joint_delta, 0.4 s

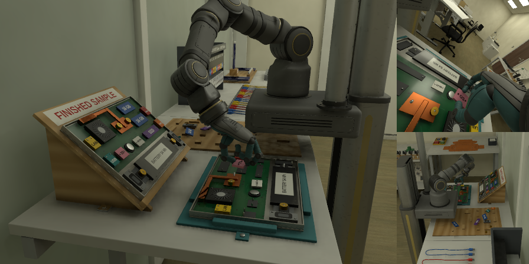R joints -33 63 46 81 -6 59 -97, 159 431 840, -2 -7 -100, -97 24 1, 12, tips 14 22 91, 15 56 92, 6 38 53. Torso joints 556. Base. Camera 91 1098 1124, 22 -93 -30, -97 -23 -1

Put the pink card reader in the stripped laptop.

R330651482236450625444488t501508497i501491496m500500500
